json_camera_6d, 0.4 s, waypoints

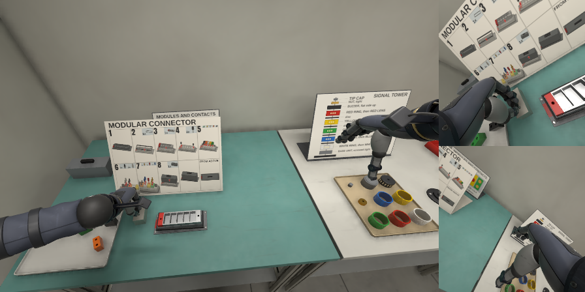R 326 22 443, 0 73 68, -10 -68 73, 96, tips 15 -12 123, 21 106 124, 4 106 125, -13 107 122, -28 104 102. L -283 218 628, 1 73 68, 17 67 -72, 6, tips 15 -36 124, 24 -56 126, 7 -58 125, -10 -40 64, -21 -39 57. Base. Head -6 43. Camera 655, 0 -73 -68
{"right": {"position": [0.326, 0.022, 0.443], "rotation": [-0.995, 0.069, -0.075, -0.102, -0.677, 0.729], "gripper": 0.096, "thumb": [0.015, -0.012, 0.123], "index": [0.021, 0.106, 0.124], "middle": [0.004, 0.106, 0.125], "ring": [-0.013, 0.107, 0.122], "little": [-0.028, 0.104, 0.102]}, "left": {"position": [-0.283, 0.218, 0.628], "rotation": [0.986, -0.118, 0.119, 0.167, 0.672, -0.721], "gripper": 0.006, "thumb": [0.015, -0.036, 0.124], "index": [0.024, -0.056, 0.126], "middle": [0.007, -0.058, 0.125], "ring": [-0.010, -0.040, 0.064], "little": [-0.021, -0.039, 0.057]}, "base": [0.000, 0.000, 0.000], "head": [-0.102, 0.748]}

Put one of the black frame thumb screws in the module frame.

{"right": {"position": [0.326, 0.022, 0.443], "rotation": [-0.995, 0.069, -0.075, -0.102, -0.677, 0.728], "gripper": 0.096, "thumb": [0.015, -0.012, 0.123], "index": [0.021, 0.106, 0.124], "middle": [0.004, 0.106, 0.125], "ring": [-0.013, 0.107, 0.122], "little": [-0.028, 0.104, 0.102]}, "left": {"position": [-0.283, 0.204, 0.615], "rotation": [0.986, -0.111, 0.126, 0.167, 0.668, -0.725], "gripper": 0.000, "thumb": [0.017, -0.047, 0.121], "index": [0.023, -0.049, 0.124], "middle": [0.006, -0.053, 0.123], "ring": [-0.010, -0.040, 0.060], "little": [-0.021, -0.040, 0.055]}, "base": [0.000, 0.000, 0.000], "head": [-0.102, 0.748]}
